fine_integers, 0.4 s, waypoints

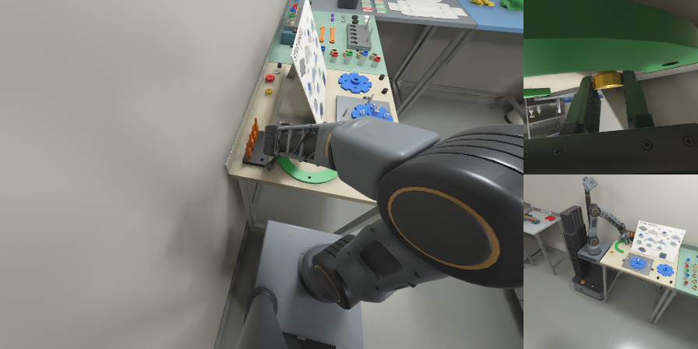R 413 134 24, 61 -37 -70, 52 86 0, 27. Base. Head 12 60. Camera 5 180 497, 49 10 -87, 21 -98 0
41252,13357,2450,6338,22732,-2657,2715,0,0,0,2100,10488

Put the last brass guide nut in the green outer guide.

41256,13359,2345,6351,22769,-2644,3731,8,1,-2,2094,10484
